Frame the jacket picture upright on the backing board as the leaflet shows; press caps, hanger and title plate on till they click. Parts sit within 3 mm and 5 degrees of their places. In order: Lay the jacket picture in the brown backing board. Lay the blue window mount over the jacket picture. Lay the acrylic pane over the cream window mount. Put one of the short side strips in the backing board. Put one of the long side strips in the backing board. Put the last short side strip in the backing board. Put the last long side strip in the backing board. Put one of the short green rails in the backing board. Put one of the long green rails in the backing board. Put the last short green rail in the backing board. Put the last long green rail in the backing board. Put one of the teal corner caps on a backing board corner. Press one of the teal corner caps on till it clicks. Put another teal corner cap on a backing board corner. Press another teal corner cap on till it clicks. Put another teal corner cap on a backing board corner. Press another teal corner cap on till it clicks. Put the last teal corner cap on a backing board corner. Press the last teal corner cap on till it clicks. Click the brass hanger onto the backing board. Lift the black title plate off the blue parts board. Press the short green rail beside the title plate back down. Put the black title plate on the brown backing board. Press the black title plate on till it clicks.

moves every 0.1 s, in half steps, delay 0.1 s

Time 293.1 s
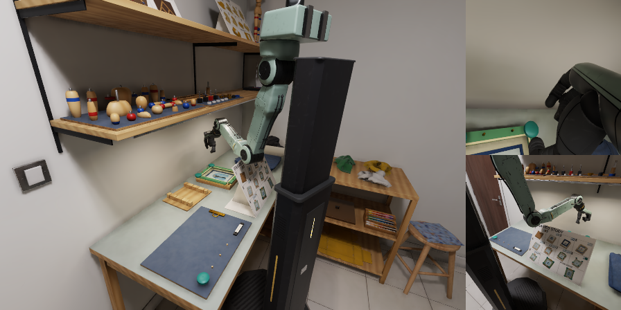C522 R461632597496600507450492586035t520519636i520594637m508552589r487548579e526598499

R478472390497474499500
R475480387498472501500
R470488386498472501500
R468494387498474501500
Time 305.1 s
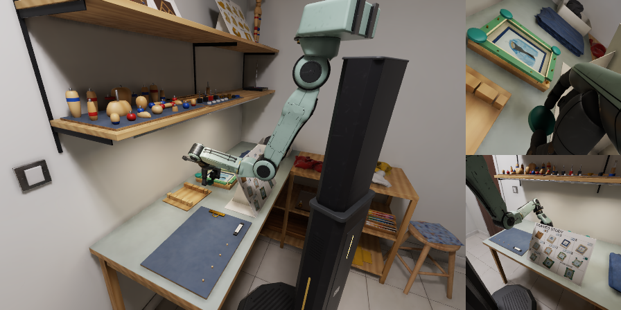C522 R472653522501600498559501581024t522526629i523584630m508554576r487552567e536597462

R547514595501566497500
R557518584501560497500
R561524567502552499500
R559526553504542500500
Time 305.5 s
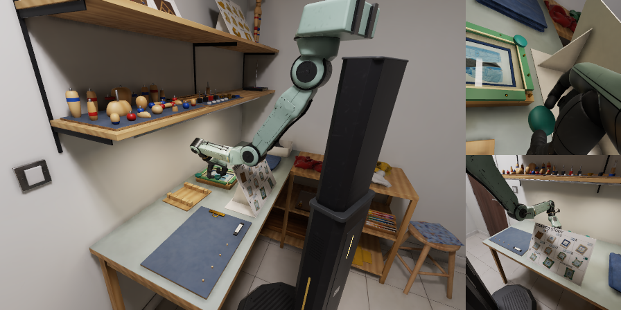C522 R482657543501600497591500542024t522526629i523584630m508554576r487552567e525588479

R555528539504532500500
R545530528503524501500
R535532519503518501500
R525532513502512499500
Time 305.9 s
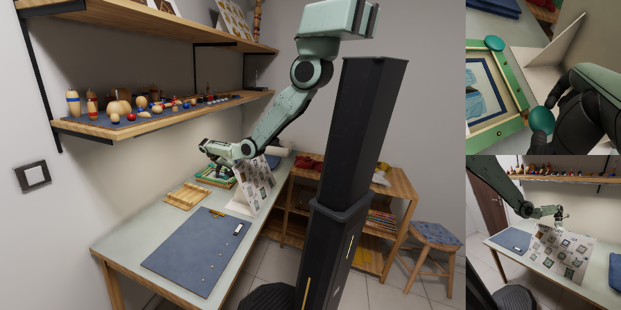C522 R494664553500600499599500516024t522526629i523584630m508554576r487552567e525585487

R514526507502506499500
R506520504
R503512501
R500504500500500500500
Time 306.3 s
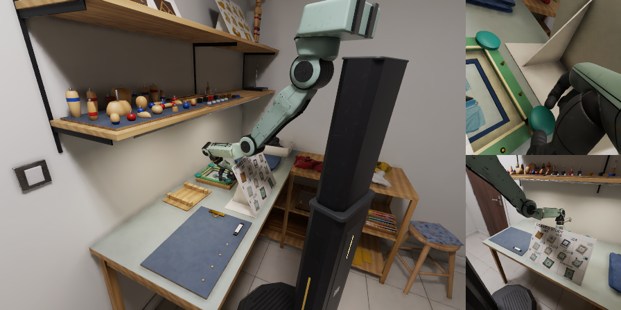C522 R497670555500600500600500510024t522526629i523584630m508554576r487552567e525583491

hold
hold
hold
R500500500
R499502503501502497500
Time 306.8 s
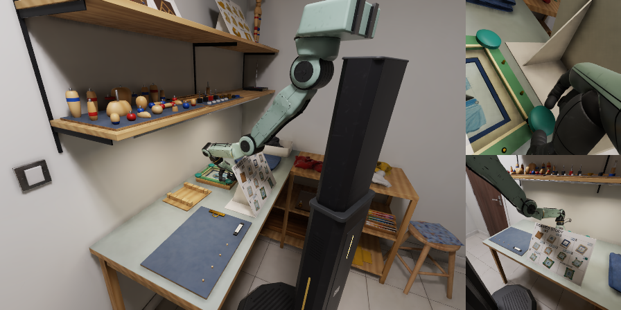C522 R497670555500600500600500510024t522526629i523584630m508554576r487552567e524583491

hold
R498502501
R501506497
R502506499
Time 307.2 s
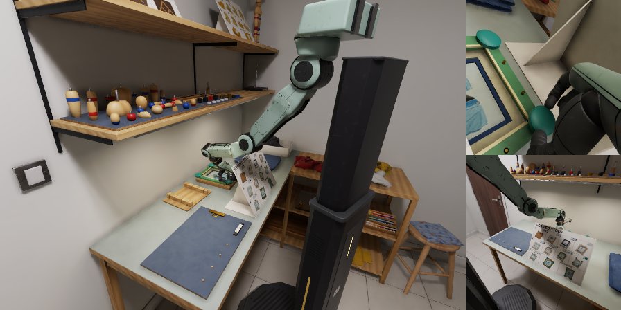C522 R497671555501600500600499509024t522526629i523584630m508554576r487552567e523582492

R500506500
R500506500
hold
hold
